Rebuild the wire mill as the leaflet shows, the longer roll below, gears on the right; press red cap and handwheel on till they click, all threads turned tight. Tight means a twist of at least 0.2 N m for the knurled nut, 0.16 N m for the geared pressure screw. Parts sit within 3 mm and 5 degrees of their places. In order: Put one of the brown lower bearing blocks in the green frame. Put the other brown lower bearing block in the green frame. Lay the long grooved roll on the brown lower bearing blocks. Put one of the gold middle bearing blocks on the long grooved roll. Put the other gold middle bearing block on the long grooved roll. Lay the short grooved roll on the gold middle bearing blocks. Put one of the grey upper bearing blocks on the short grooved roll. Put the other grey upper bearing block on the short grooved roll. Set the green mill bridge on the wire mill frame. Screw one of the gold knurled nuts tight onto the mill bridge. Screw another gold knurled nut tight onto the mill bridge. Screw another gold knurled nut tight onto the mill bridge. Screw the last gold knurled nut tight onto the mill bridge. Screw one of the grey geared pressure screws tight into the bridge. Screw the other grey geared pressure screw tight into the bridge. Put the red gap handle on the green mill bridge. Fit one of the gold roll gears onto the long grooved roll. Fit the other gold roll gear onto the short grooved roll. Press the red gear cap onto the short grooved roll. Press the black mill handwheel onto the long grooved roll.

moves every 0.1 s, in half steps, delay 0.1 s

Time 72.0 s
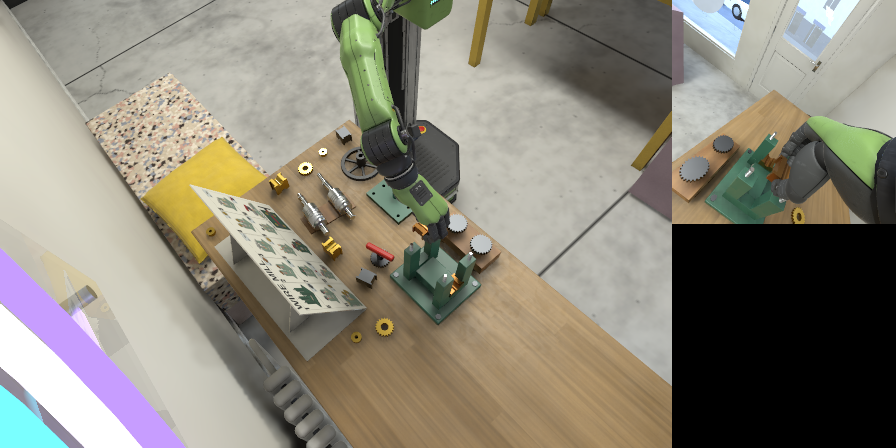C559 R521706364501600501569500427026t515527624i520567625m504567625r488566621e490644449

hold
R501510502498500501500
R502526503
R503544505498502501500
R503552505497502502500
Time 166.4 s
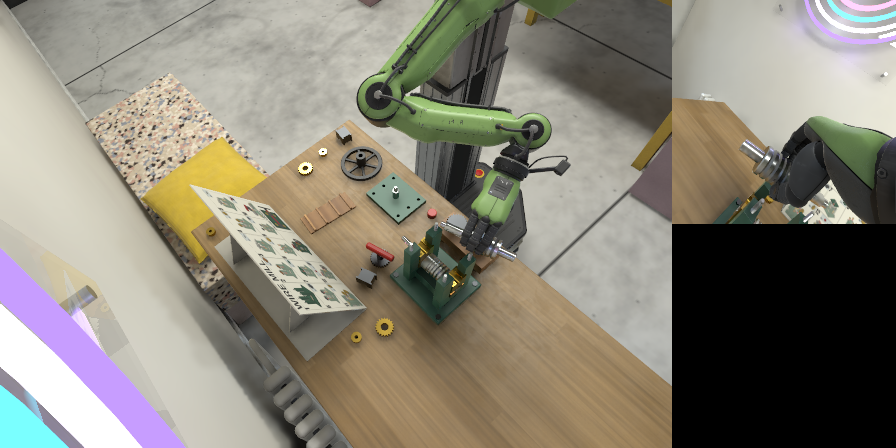C559 R545701350475592471452462421035t514521624i520571625m504571625r489571622e500662412

hold
R491500505498506501500
R473504513497512502500
R454510517496518505500
R447514517496522505500
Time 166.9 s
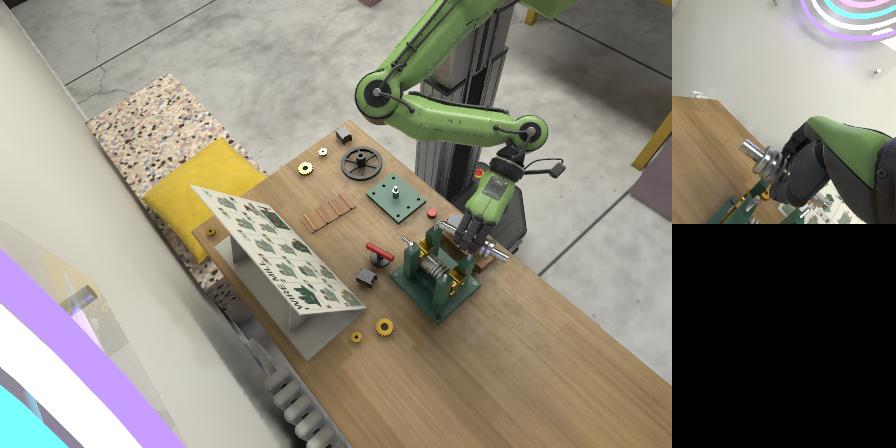C559 R540703352471591471447460426035t515521624i519571625m504571625r489571622e498659412

R446518518496524505500
R449518520495526503500
R463512519497520502500
R480504517498514501500
R493498511
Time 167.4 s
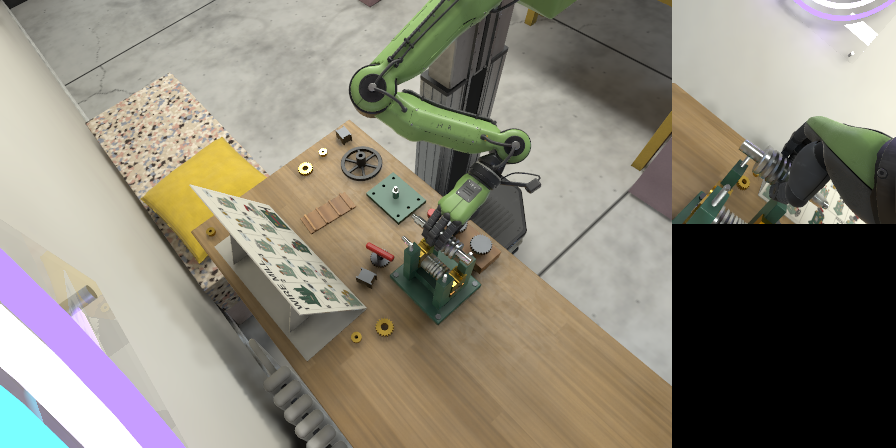C559 R528707355464589474436455438035t515521624i519571625m504571625r489571622e496658414

R500496504500502500500
hold
R504494502
hold
hold
hold
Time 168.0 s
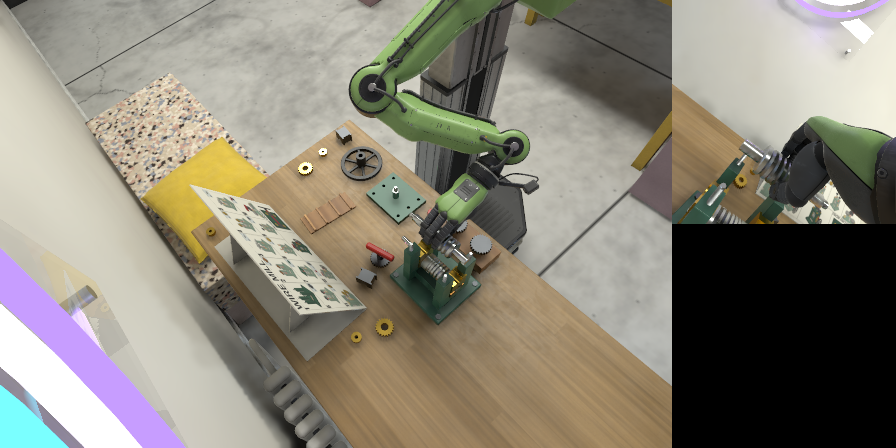C559 R527708356463589474434455439035t515521624i519571625m504571625r489571622e496658414

hold
hold
R503510501502502496500
R502526499505504493500
R501534497507504492500
R503530498507504492500
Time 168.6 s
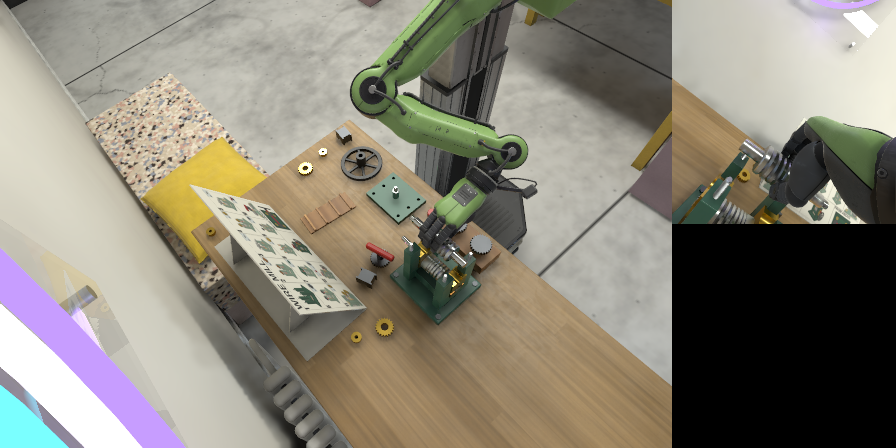C559 R527713356466591478431460439035t515521624i519571625m504571625r489571622e497663417

R504518500
hold
hold
hold
hold
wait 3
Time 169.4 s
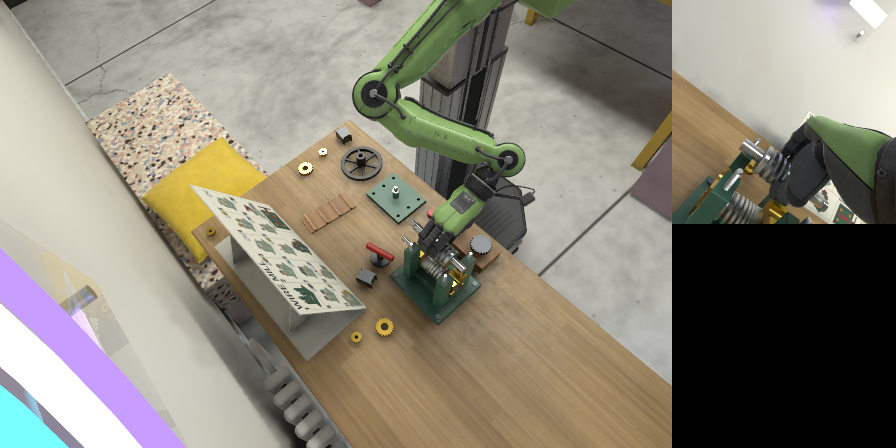C559 R527716355468592480430462440035t515521624i519571625m504571625r489571622e498665418

hold
hold
R504494502
Rt501537487i501480494r499497500
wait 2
R505498504
R505512504e502520499
R504530502e502536499
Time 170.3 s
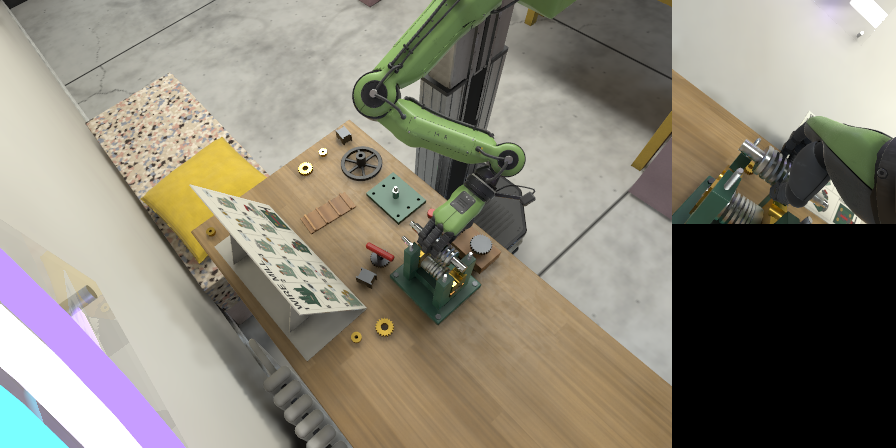C559 R527716355468593480430462439035t514521624i521571625m504571625r487571622e498665418

R504540502e502546499
R504536502e502544499
R504524502e502532499
Rt502536487r500495499e502516499
hold
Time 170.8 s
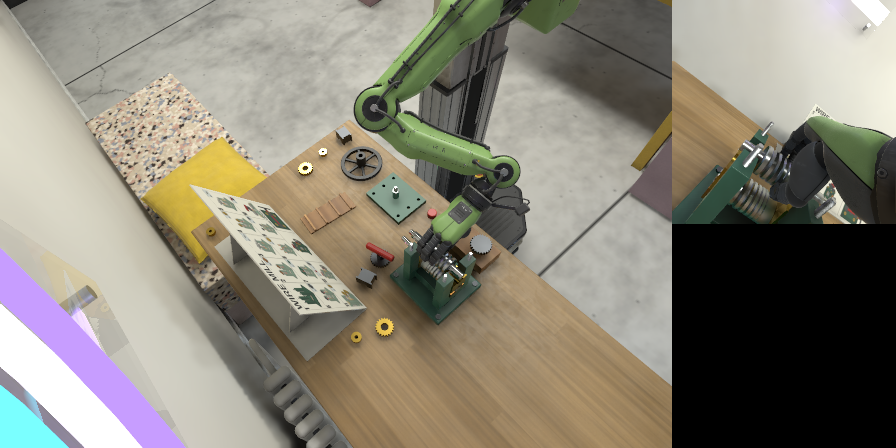C559 R527726355468592480430462439035t514521624i521571625m504571625r487571622e498675418

hold
hold
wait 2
R504498502
Re502506499
R504500502
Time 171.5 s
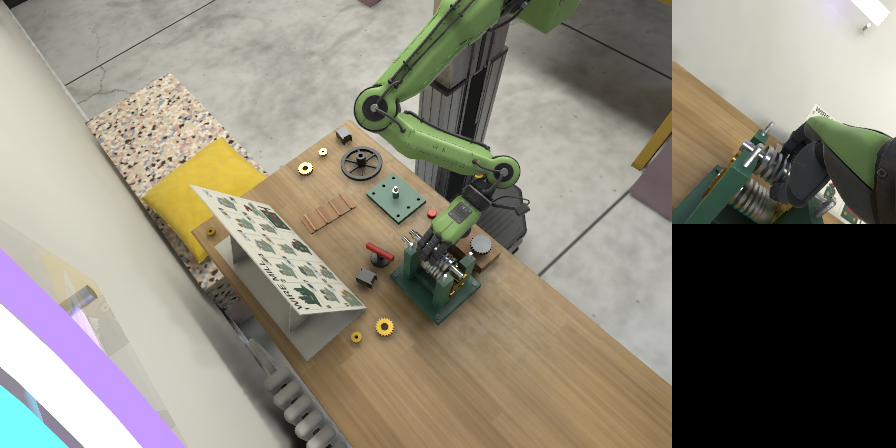C559 R527726355468593480430462439035t514521624i521571625m504571625r487571622e498675418

R504500502e501510497
R504502502e502512499
R504504502e502514499
R504504502e500512500
R504504502e500512500
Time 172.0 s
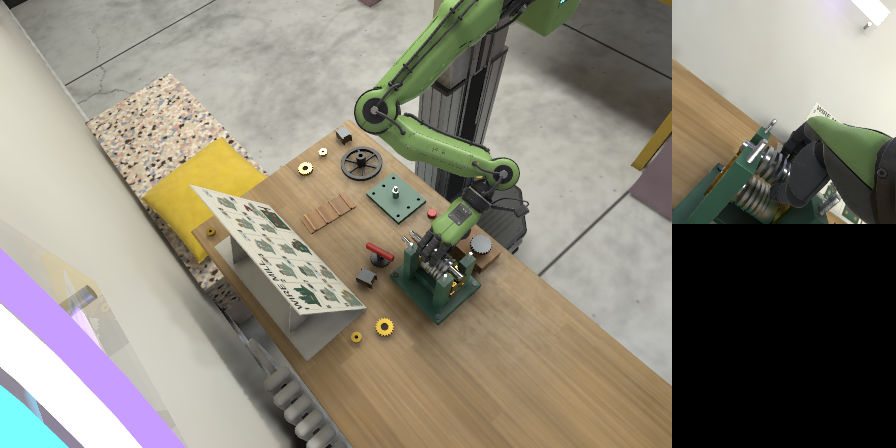C559 R527728355468592480430462440035t514521624i521571625m504571625r487571622e498677418

R504504502e500512500
R504504502e500512500
R504504502t503536487e500512500
R504504502e500512500
R504502502e500512500
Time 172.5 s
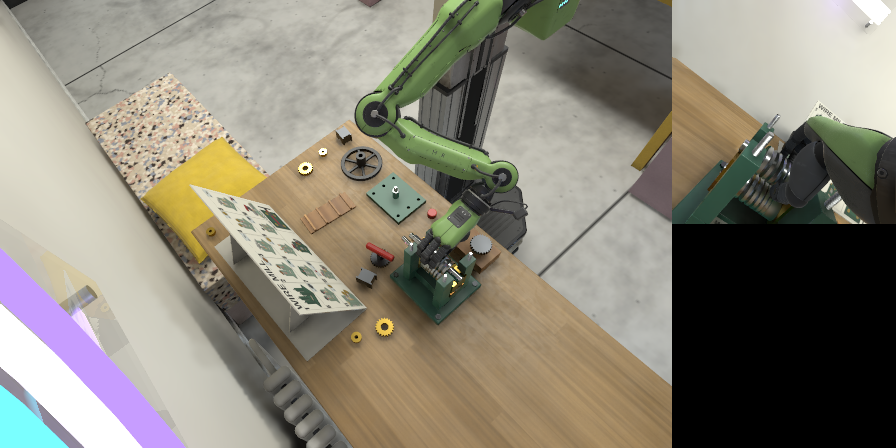C559 R527730355468592480430462440035t514521624i521571625m504571625r487571622e498679418

R504502502e500510500
R504500502e498510501
R504500502e500508500
R504498502e500506500
Re500504500
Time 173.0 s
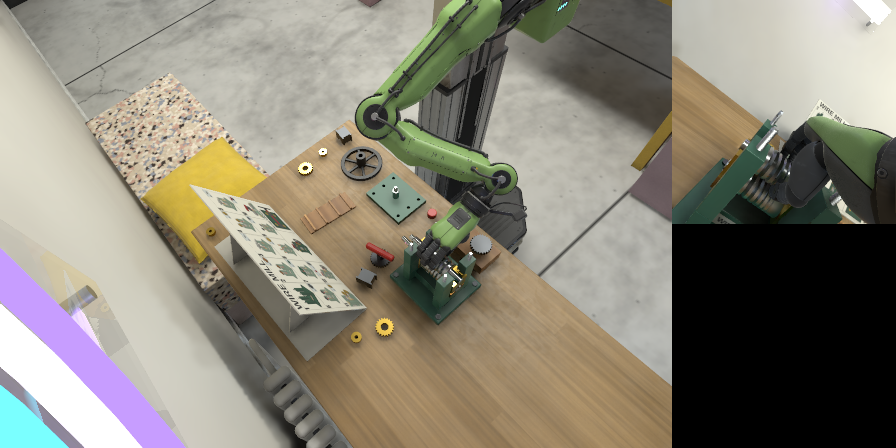C559 R527732355468592480430462440035t515520624i521571625m504571625r487571622e498681418

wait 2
R502500503t501520495i500490497m500495498r500498500
Rt501500500i500499500m500499500r500499500
Rt500498500i500501500m500501500r500502500
R503500501t500497500i500502500m500502500r500503500
Rt500497500i500503500m500504500r500504500
Rt500493500i500508500m500508500r500508499
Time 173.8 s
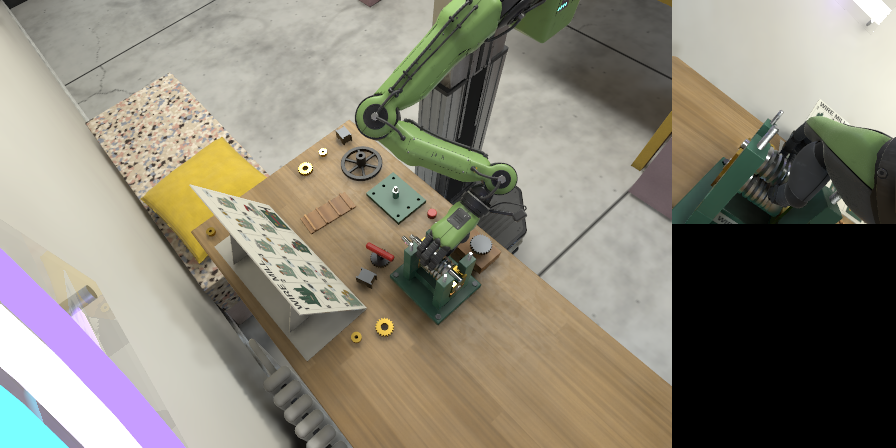C559 R527732355468593480430462439040t515518624i521573626m504573626r487573622e498681418

Rt500494500i500508500r500508499
Rt500497500i500504500r500505499
hold
Rt500501500
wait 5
R500500500
R499500498
hold
